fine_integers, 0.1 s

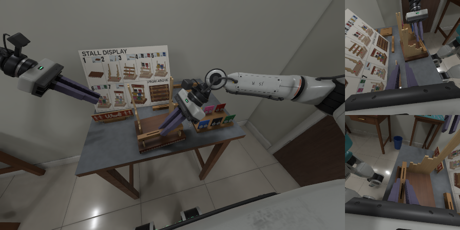R 421 -51 873, -6 70 -71, 100 9 0, 17. L 559 179 972, -1 -70 -71, -100 1 0, 19. Base. Head -14 46. Camera 148 -20 1242, 67 -17 -72, -25 -97 0
42108,-5113,87295,-16761,-18259,-6887,1734,55857,17945,97206,17512,-17680,7184,1948,0,0,0,-2480,8049

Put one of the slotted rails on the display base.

42183,-5191,86722,-16764,-18260,-6888,0,55856,17947,97210,17511,-17681,7185,1948,-1,0,0,-2499,8049
